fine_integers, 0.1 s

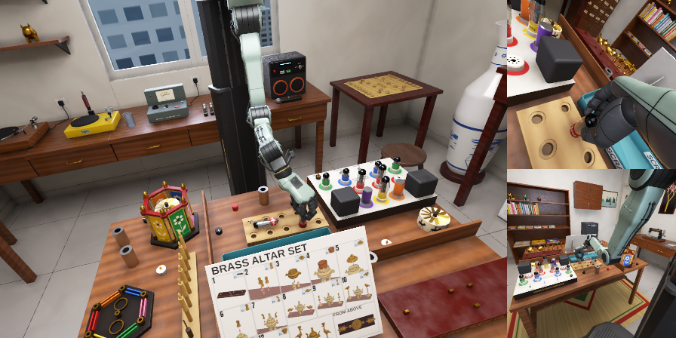R 620 -196 94, 0 0 -100, 99 16 0, 23, tips 19 34 149, 31 76 150, 8 77 150, -13 48 79. Base. Camera 1174 -711 818, -71 42 -56, 56 82 -10
62029,-19576,9358,20352,23927,67,2324,1948,3402,14855,3087,7614,15032,821,7658,14990,-1324,4843,7902,0,0,0

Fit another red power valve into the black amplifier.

62046,-19567,9553,20352,23927,66,605,2348,7202,13355,2787,5814,14333,721,6058,14190,-1324,4841,7547,9,2,-3
